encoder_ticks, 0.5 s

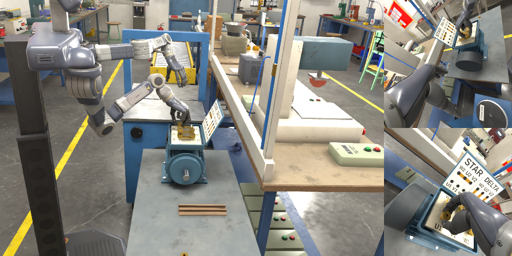R joints -64 41 44 91 -49 -87 28, 514 -22 995, -1 1 -100, 93 -36 -1, 18, tips 14 31 124, 24 63 125, 6 64 125, -10 41 57, -21 40 52. L joints -3 95 95 51 -63 -106 -113, 593 300 1093, 0 0 -100, -34 94 0, 96, tips 15 12 123, 21 -106 124, 4 -106 125, -13 -107 122, -28 -104 102. Torso joints 660. Base. Camera 10 -1350 1631, 36 83 -42, 93 -37 5
1324,2512,2548,3084,1486,1059,2368,18,14,31,124,24,63,125,6,64,125,-10,41,57,-21,40,52,2014,3127,3126,2628,1329,847,760,96,15,12,123,21,-106,124,4,-106,125,-13,-107,122,-28,-104,102,660,0,0,2048

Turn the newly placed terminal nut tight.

1404,2723,2556,2705,1174,818,3079,4,16,35,123,24,61,124,6,61,124,-10,42,56,-22,42,51,2014,3128,3126,2628,1329,847,760,96,15,12,123,21,-106,124,4,-106,125,-13,-107,122,-28,-104,102,660,0,0,2048
